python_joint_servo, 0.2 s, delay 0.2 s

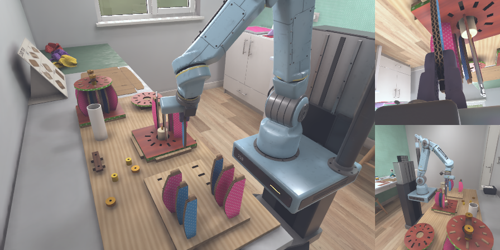R joints -17 11 -21 127 -40 58 -79, 403 -88 180, -9 -38 -92, 97 -23 0, 7. Torso joints 446. Base. Camera 677 475 540, -38 -76 -53, -89 45 0
arm.servo_j([-0.291, 0.200, -0.374, 2.208, -0.703, 1.008, -1.385])
arm.gripper.move(0.007)
torso.move(0.446)
base.move(0.000, 0.000, 0.000)

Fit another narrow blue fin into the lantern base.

arm.servo_j([-0.092, 0.125, -0.381, 2.320, -0.720, 0.606, -1.917])
arm.gripper.move(0.004)
